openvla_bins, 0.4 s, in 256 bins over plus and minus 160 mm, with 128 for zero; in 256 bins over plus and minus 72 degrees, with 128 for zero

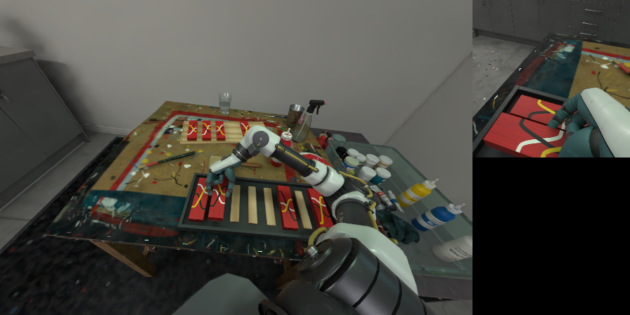R -58 118 526, -11 97 20, -99 -10 -3, 25, tips 15 19 124, 15 73 125, 6 45 63, -10 43 56, -22 42 51. Base. Head -39 37. Camera 510, 10 -72 -69

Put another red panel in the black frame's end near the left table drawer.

127 136 136 128 128 128 25 128 128 128 128 128 128 128 128 128 128 128 128 128 128 128 128 128 128 128 128
